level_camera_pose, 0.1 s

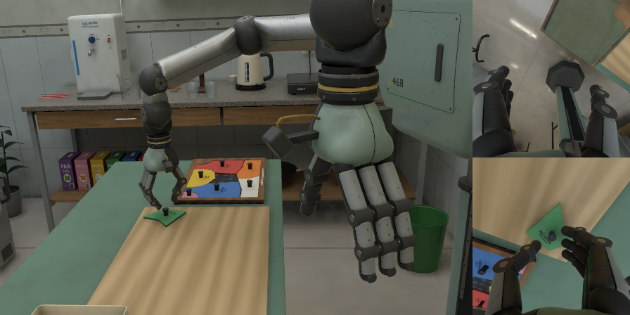R -210 509 1174, 0 100 0, -90 0 -43, 33, tips 0 -26 145, 23 24 147, 0 25 147, -23 25 147. L 108 254 482, 0 100 0, -39 0 92, 126, tips 0 76 145, 23 -74 147, 0 -74 147, -23 -74 147. Base. Camera 570, -1 33 95, 100 4 0
R448627543500600500410500457033t500500500i500500500m500500500r500500500 L527564371500600500461500592126t500500500i500500500m500500500r500500500 B500500500

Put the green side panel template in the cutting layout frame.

R448628543500600500410500457033
